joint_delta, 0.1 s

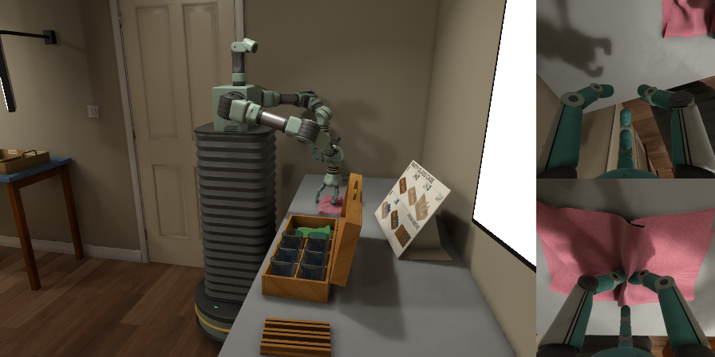R joints 77 10 -117 76 -116 69 -9, 503 -38 20, 0 0 -100, -48 -88 0, 44, tips 0 -7 145, 6 8 144, -63 36 147. L joints 86 46 -101 117 -128 95 -37, 429 211 179, 0 0 -100, 17 -99 0, 40, tips 0 28 147, 24 -14 147, -24 -14 146. Torso joints 495. Base. Camera 573 -1774 670, -21 93 -29, 98 22 -1

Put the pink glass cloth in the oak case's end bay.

R520506500528501514509486t500509495i492491495m501499500 L500500500500500500500499t500500500i500500500m500500500 B500500500
